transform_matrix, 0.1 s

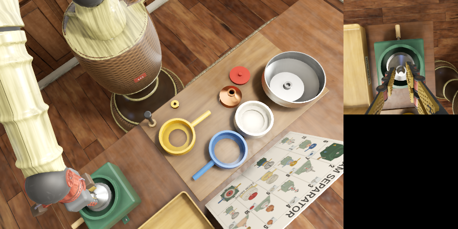R 571 -353 196, -1 -13 -99, -100 -6 2, 25. Camera 764 -96 939, -34 10 -94, 54 83 -11
matrix: 0.059 -0.998 -0.013 0.571 -0.990 -0.057 -0.131 -0.353 0.130 0.020 -0.991 0.196; gripper: 0.025

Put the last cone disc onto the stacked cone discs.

matrix: 0.059 -0.998 -0.012 0.571 -0.990 -0.057 -0.132 -0.353 0.131 0.020 -0.991 0.191; gripper: 0.017
